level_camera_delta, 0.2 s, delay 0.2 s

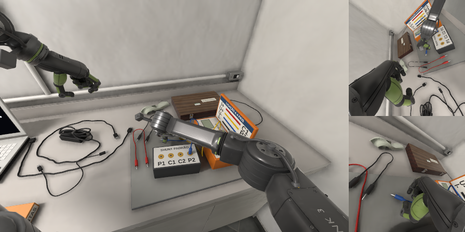R -29 496 450, -6 100 2, 34 0 94, 11, tips 17 28 106, 17 66 108, 6 43 75, -10 40 66, -22 39 60. L -298 230 393, -15 98 13, -84 -6 -54, 23, tips 17 -20 107, 17 -73 108, 6 -44 74, -10 -41 66, -22 -39 60. Base. Camera 1440, 0 63 78, 100 0 0

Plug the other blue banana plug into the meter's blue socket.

R498502500500498503501t500500500i500500501m500500500r500500500l500500501 L500500500500500500499t499500500i500500500m500500500r500500499l500500500 B500500500
